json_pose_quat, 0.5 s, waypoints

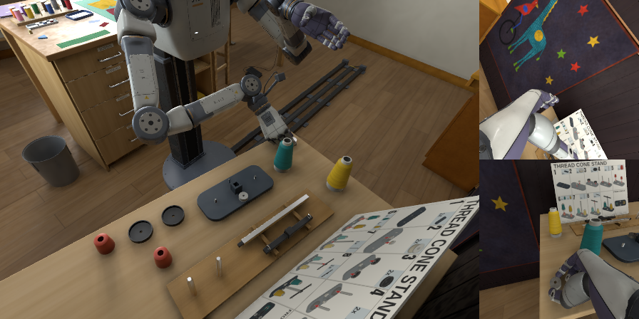R 551 -41 14, 41 49 -77, 76 -64 0, 13, tips 16 26 125, 15 64 126, 6 44 74, -10 40 66, -21 39 59. L 544 23 348, 62 -78 -2, -76 -61 22, 96, tips 15 12 123, 21 -106 124, 4 -106 125, -13 -107 122, -28 -104 102. Base. Camera 837 -660 601, -44 53 -73, 76 65 2
{"right": {"position": [0.551, -0.041, 0.014], "rotation": [0.144, -0.852, -0.396, -0.311], "gripper": 0.013, "thumb": [0.016, 0.026, 0.125], "index": [0.015, 0.064, 0.126], "middle": [0.006, 0.044, 0.074], "ring": [-0.010, 0.040, 0.066], "little": [-0.021, 0.039, 0.059]}, "left": {"position": [0.544, 0.023, 0.348], "rotation": [0.372, 0.674, -0.237, 0.592], "gripper": 0.096, "thumb": [0.015, 0.012, 0.123], "index": [0.021, -0.106, 0.124], "middle": [0.004, -0.106, 0.125], "ring": [-0.013, -0.107, 0.122], "little": [-0.028, -0.104, 0.102]}, "base": [0.000, 0.000, 0.000]}

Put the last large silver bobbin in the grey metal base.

{"right": {"position": [0.551, -0.041, 0.012], "rotation": [0.144, -0.853, -0.396, -0.308], "gripper": 0.000, "thumb": [0.017, 0.048, 0.119], "index": [0.019, 0.042, 0.118], "middle": [0.006, 0.044, 0.071], "ring": [-0.010, 0.040, 0.063], "little": [-0.021, 0.039, 0.057]}}
